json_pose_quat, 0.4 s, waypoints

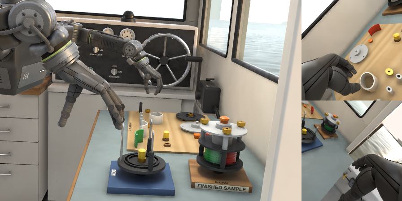R 423 -439 269, 0 1 -100, 94 34 0, 81, tips 13 -10 103, 18 89 104, 3 90 105, -11 90 102, -24 88 86. L 442 467 145, 1 -1 -100, -100 5 -1, 22, tips 12 -22 105, 20 -56 106, 6 -57 105, -8 -34 55, -18 -32 50. Base. Camera 596 -1068 467, -10 97 -23, 99 12 7
{"right": {"position": [0.423, -0.439, 0.269], "rotation": [0.002, -0.575, -0.818, -0.002], "gripper": 0.081, "thumb": [0.013, -0.010, 0.103], "index": [0.018, 0.089, 0.104], "middle": [0.003, 0.090, 0.105], "ring": [-0.011, 0.090, 0.102], "little": [-0.024, 0.088, 0.086]}, "left": {"position": [0.442, 0.467, 0.145], "rotation": [0.000, 0.688, -0.726, 0.007], "gripper": 0.022, "thumb": [0.012, -0.022, 0.105], "index": [0.020, -0.056, 0.106], "middle": [0.006, -0.057, 0.105], "ring": [-0.008, -0.034, 0.055], "little": [-0.018, -0.032, 0.050]}, "base": [0.000, 0.000, 0.000]}

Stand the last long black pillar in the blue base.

{"left": {"position": [0.382, 0.605, 0.095], "rotation": [0.001, 0.765, -0.644, 0.001], "gripper": 0.021, "thumb": [0.013, -0.023, 0.105]}}
